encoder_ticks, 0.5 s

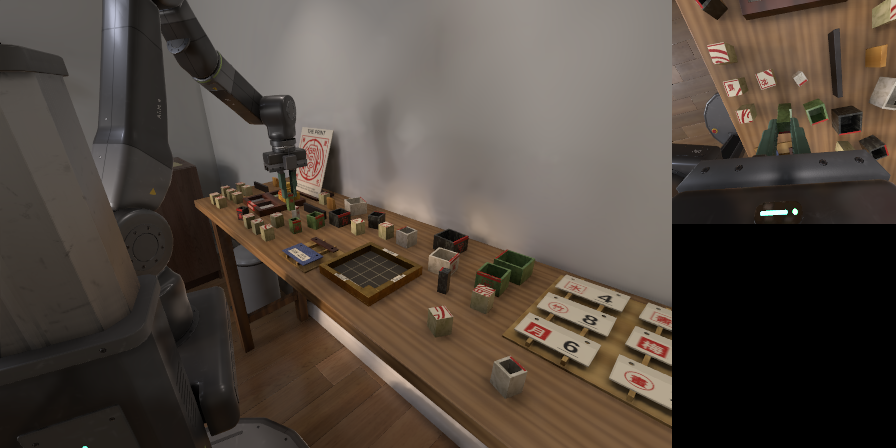R joints 40 32 90 0 58 -49, 373 -346 117, 0 1 -100, 16 -99 -1, 17. Torso joints 403. Base. Camera -484 -179 396, 86 -31 -41, -36 -93 -6
2502,2410,3076,2048,2710,1491,17,403,0,0,2048

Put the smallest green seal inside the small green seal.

2519,2430,3110,2048,2656,1479,0,403,0,0,2048
